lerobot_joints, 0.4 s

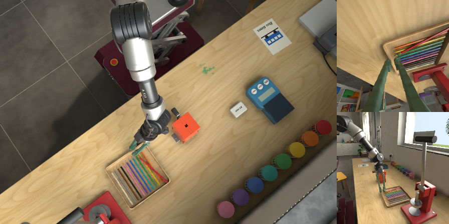R joints -54 63 9 81 -63 39 -62, 468 520 48, 48 -2 -87, 14 99 5, 9. Torso joints 217. Camera 449 727 1294, -15 -19 -97, -79 61 0
{"j1.pos": -54.2, "j2.pos": 62.5, "j3.pos": 9.4, "j4.pos": 80.8, "j5.pos": -63.0, "j6.pos": 38.8, "j7.pos": -62.2, "grip.pos": 9, "t1.pos": 216.6}

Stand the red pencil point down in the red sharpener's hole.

{"j1.pos": -50.4, "j2.pos": 66.1, "j3.pos": 16.8, "j4.pos": 69.0, "j5.pos": -50.6, "j6.pos": 46.3, "j7.pos": -64.2, "grip.pos": 10, "t1.pos": 216.6}
